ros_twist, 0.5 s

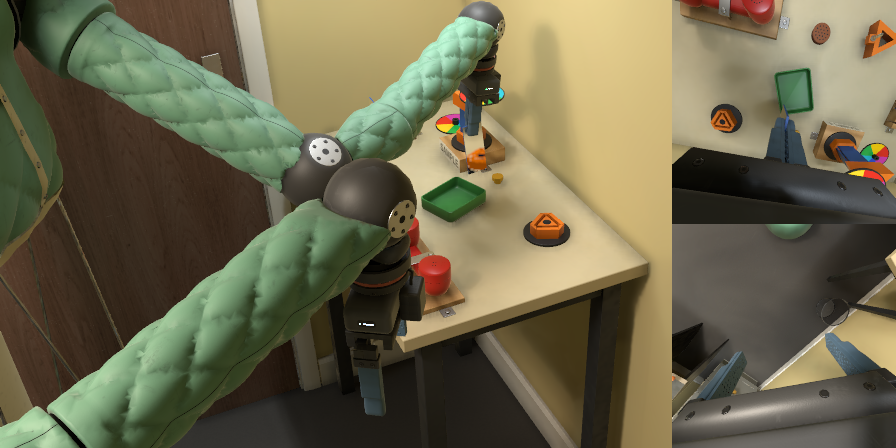R 744 -219 386, 0 0 -100, 0 100 0, 110. L 723 640 184, -9 -8 -99, -53 85 -2, 2. Base. Camera 937 -899 1072, -26 78 -57, 96 24 -11

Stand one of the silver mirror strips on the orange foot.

right_twist: {linear: {x: 0.000, y: -0.001, z: 0.000}, angular: {x: 0.00, y: 0.00, z: 0.00}}
right_gripper: {position: 0.110}
left_twist: {linear: {x: 0.194, y: -0.115, z: -0.025}, angular: {x: -0.08, y: 0.12, z: 0.98}}
left_gripper: {position: 0.000}
cmd_vel: {linear: {x: 0.000, y: 0.000}, angular: {z: 0.000}}
